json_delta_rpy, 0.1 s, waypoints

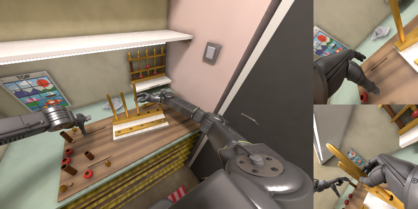R 617 -157 188, -18 98 0, 98 18 0, 12, tips 13 27 104, 20 52 105, 5 51 105, -9 35 47, -19 35 43. L 584 140 145, 0 0 -100, -100 0 0, 81, tips 13 11 103, 20 -89 104, 5 -90 105, -8 -34 56, -18 -33 50. Base. Camera 129 -39 591, 66 -34 -67, -46 -89 0

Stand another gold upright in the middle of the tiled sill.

{"right": {"position": {"x": 0.4, "y": 0.0, "z": -3.5}, "rotation": {"roll": -0.3, "pitch": 0.0, "yaw": -0.1}, "grip": 0.00, "thumb": {"thumb_x": 0.9, "thumb_y": 11.9, "thumb_z": -3.7}, "index": {"index_x": -0.5, "index_y": -5.0, "index_z": -1.3}, "middle": {"middle_x": 0.6, "middle_y": -5.6, "middle_z": -2.1}, "ring": {"ring_x": 0.8, "ring_y": -0.7, "ring_z": 0.6}, "little": {"little_x": 0.3, "little_y": 0.0, "little_z": -0.1}}, "left": {"position": {"x": 0.0, "y": 0.3, "z": 0.0}, "rotation": {"roll": 0.0, "pitch": -0.1, "yaw": 0.0}, "thumb": {"thumb_x": -0.1, "thumb_y": -0.3, "thumb_z": 0.1}, "middle": {"middle_x": -0.5, "middle_y": 0.0, "middle_z": 0.0}, "ring": {"ring_x": -0.1, "ring_y": -0.1, "ring_z": -0.2}, "little": {"little_x": -0.1, "little_y": 0.2, "little_z": 0.3}}, "base": {"forward": 0.2, "left": 0.3, "turn_left": 0.0}}
